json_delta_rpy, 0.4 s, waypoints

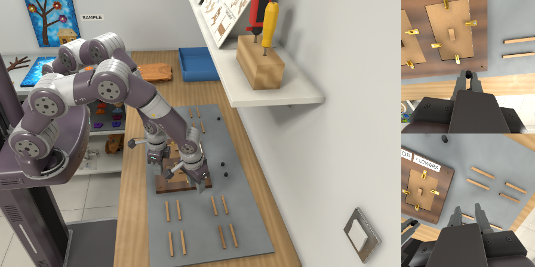R 524 -230 920, 14 7 -99, 55 -83 2, 32. L 398 -97 882, -1 1 -100, -29 -96 -1, 14. Base. Camera 398 -914 1709, 15 77 -62, 99 -16 3

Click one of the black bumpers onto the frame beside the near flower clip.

{"right": {"position": {"x": 20.1, "y": -64.0, "z": -6.6}, "rotation": {"roll": 1.3, "pitch": -0.6, "yaw": -31.5}}, "left": {"position": {"x": -4.9, "y": -43.7, "z": -15.8}, "rotation": {"roll": -0.4, "pitch": 0.2, "yaw": -2.0}, "grip": 0.00}, "base": {"forward": 0.1, "left": 0.0, "turn_left": 0.0}}
